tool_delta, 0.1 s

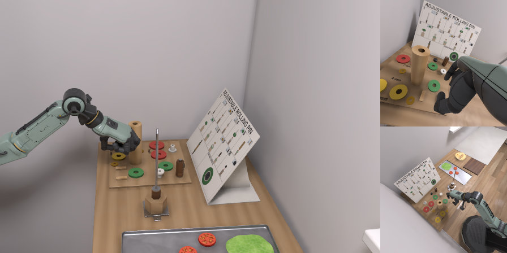R -205 723 1176, 2 97 23, 100 -2 -1, 25, tips 22 25 129, 23 84 131, 8 53 90, -14 48 80. Camera 1643, 3 46 89, 100 -6 0

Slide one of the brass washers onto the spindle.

R517474539499505509498t500502500i500499500m500500500r500500500
